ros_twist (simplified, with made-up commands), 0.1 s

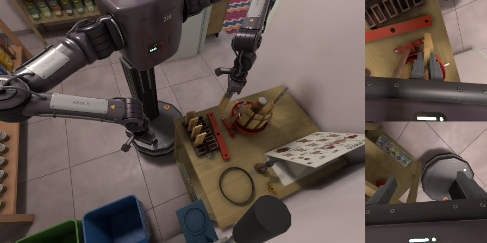R 335 -273 877, 0 0 -100, -89 -45 0, 110. L 433 168 979, 0 0 -100, -69 73 0, 8. Base. Camera 636 -368 1618, -32 36 -87, 67 74 6

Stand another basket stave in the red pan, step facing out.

right_twist: {linear: {x: 0.000, y: 0.000, z: 0.000}, angular: {x: 0.00, y: 0.00, z: 0.00}}
right_gripper: {position: 0.110}
left_twist: {linear: {x: 0.090, y: 0.222, z: 0.045}, angular: {x: -0.03, y: 0.01, z: -0.96}}
left_gripper: {position: 0.000}
cmd_vel: {linear: {x: 0.000, y: 0.000}, angular: {z: 0.00}}
